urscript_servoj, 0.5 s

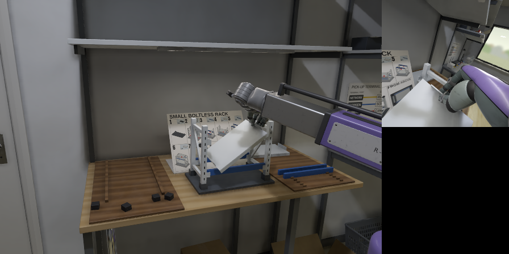R joints -36 101 170 -55 -85 99, 722 275 280, 46 -5 -89, 44 -85 28, 0, tips 15 41 122, 22 54 121, 4 53 124, -13 50 119, -27 53 107. Torso joints 693. Base. Camera -347 678 544, 96 -12 -25, -12 -99 1
servoj([-0.6205, 1.7711, 0.170, -0.9658, -1.4906, 1.7318])
rq_move(255)
set_thumb([0.015, 0.041, 0.122])
set_index([0.022, 0.054, 0.121])
set_middle([0.004, 0.053, 0.124])
set_ring([-0.013, 0.050, 0.119])
set_little([-0.027, 0.053, 0.107])
set_torso([0.693])
set_base([0.000, 0.000, 0.0000])

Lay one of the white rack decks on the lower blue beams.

servoj([-0.5988, 1.7597, 0.193, -0.9475, -1.4555, 1.7380])
set_thumb([0.017, 0.081, 0.094])
set_index([0.021, 0.045, 0.118])
set_middle([0.006, 0.033, 0.112])
set_ring([-0.011, 0.045, 0.117])
set_base([0.000, 0.000, -0.0001])
